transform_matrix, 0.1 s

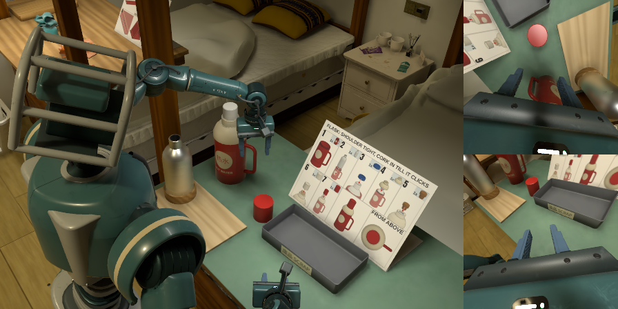R 355 -223 148, 58 64 -51, 75 -67 1, 38. L 594 128 231, 0 -1 -100, -83 56 -1, 70. Base. Camera -194 -727 1156, 49 60 -63, 77 -63 0
right matrix: 0.332 0.746 0.578 0.355 0.382 -0.666 0.641 -0.223 0.862 0.008 -0.506 0.148; gripper: 0.038
left matrix: -0.562 -0.827 0.004 0.594 -0.827 0.562 -0.006 0.128 0.003 -0.007 -1.000 0.231; gripper: 0.070
base: 0.000 0.000 0.000

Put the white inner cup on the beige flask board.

right matrix: 0.332 0.746 0.578 0.355 0.382 -0.666 0.640 -0.223 0.862 0.008 -0.506 0.148
left matrix: -0.574 -0.819 0.004 0.601 -0.819 0.574 -0.007 0.161 0.004 -0.008 -1.000 0.270
